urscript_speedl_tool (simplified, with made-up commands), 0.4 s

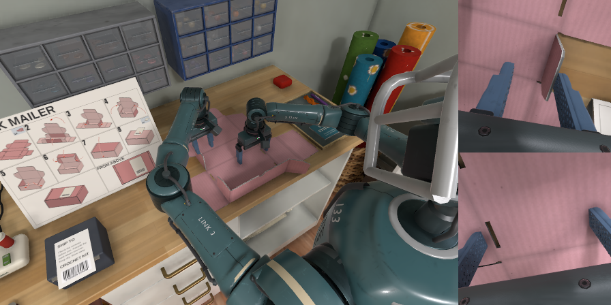R 66 691 630, -1 100 1, -85 0 -53, 110. L -110 617 602, 4 100 4, -84 5 -54, 44. Base. Camera 706, -3 73 68, 100 4 0

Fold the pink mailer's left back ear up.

right: speedl(in_tool([0.000, 0.000, 0.000, 0.00, 0.00, 0.00]), a=5)
right: rq_move(0)
left: speedl(in_tool([0.000, -0.100, 0.089, 0.00, 0.00, 0.00]), a=5)
left: rq_move(153)
set_base([0.000, -0.001, -0.001])
